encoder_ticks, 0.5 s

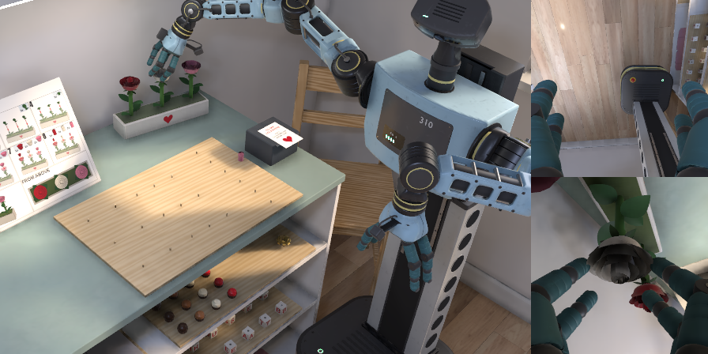R joints 56 111 -77 60 -56 52 62, 280 -809 984, 44 -25 -86, 49 87 0, 55, tips 19 -35 131, 19 36 131, -19 31 131, -19 -31 131. L joints 125 53 -106 103 -67 98 -42, 447 233 1110, 0 0 -100, 0 -100 0, 112, tips 19 66 131, 19 -66 131, -19 -66 131, -19 66 131. Torso joints 688. Base. Camera 1309 738 2012, -56 -57 -61, -75 66 8
2682,3312,1172,2736,1410,2635,2753,55,19,-35,131,19,36,131,-19,31,131,-19,-31,131,3472,2655,845,3215,1285,3165,1570,112,19,66,131,19,-66,131,-19,-66,131,-19,66,131,688,0,0,2048

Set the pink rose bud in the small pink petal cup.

2682,3311,1168,2735,1412,2634,2752,61,19,-39,131,19,37,131,-19,38,131,-19,-38,131,3472,2654,845,3215,1285,3165,1571,112,19,66,131,19,-66,131,-19,-66,131,-19,66,131,688,0,0,2048
